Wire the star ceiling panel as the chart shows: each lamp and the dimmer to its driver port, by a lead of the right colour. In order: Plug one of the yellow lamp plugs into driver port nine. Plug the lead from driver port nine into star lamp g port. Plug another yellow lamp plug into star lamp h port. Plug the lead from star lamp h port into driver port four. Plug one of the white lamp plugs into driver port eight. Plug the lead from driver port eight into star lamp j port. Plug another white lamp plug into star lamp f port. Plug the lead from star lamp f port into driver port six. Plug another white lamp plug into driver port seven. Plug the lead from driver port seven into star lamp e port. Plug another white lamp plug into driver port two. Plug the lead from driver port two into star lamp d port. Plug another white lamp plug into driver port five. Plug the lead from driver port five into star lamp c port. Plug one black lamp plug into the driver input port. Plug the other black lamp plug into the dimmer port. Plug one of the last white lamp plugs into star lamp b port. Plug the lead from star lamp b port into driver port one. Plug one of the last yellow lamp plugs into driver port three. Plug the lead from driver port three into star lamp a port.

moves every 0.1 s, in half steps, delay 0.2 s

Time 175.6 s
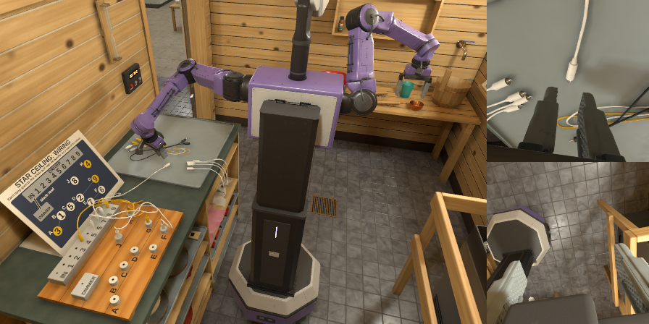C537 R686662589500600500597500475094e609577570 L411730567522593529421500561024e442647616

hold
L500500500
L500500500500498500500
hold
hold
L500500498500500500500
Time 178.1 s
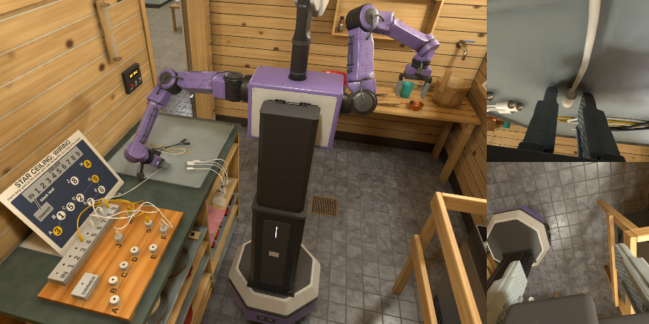C537 R686662588500600500597500475094e609577570 L412745570543573553422500563024e426646588

hold
hold
hold
hold
L502482498
L501460494500500502500
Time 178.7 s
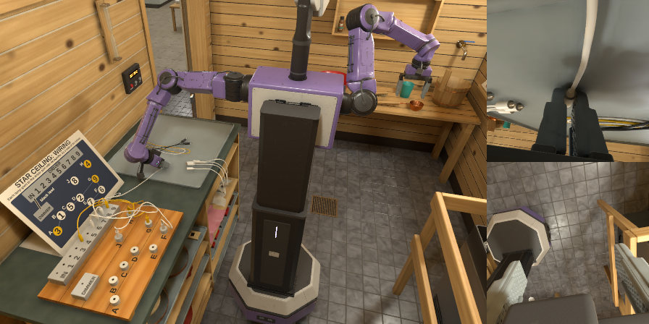C537 R686662588500600500597500475094e609577570 L412745570543573553422500563010e425646588

L497428477499500516500
L489404457499498533500
L483394429496498554500
L477396409495498569500
L477406392492500576500
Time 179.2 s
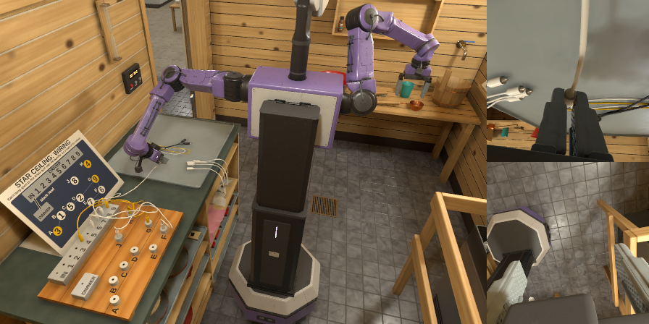C537 R686662589500600500597500475094e609577570 L411733565534578552422493562010e428646596

L478418385489502579500
L482432377486502581500
L485444372482502580500
L494460361479504579500
L502474353473504576500
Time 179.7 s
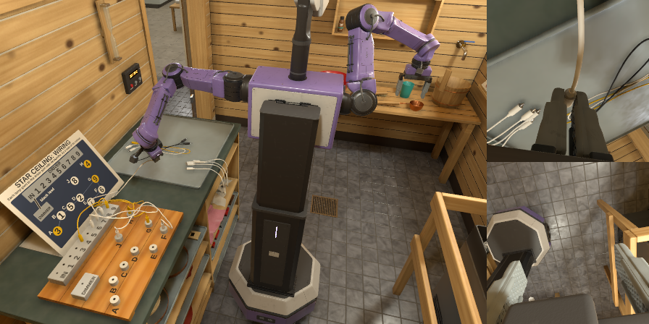C537 R686662589500600500597500475094e609577570 L407715541484587546439455565010e428643595

L513478349468504569500
L521472347466504562500
L531458351464504553500
L538446353461504545500
L546444356461504537500
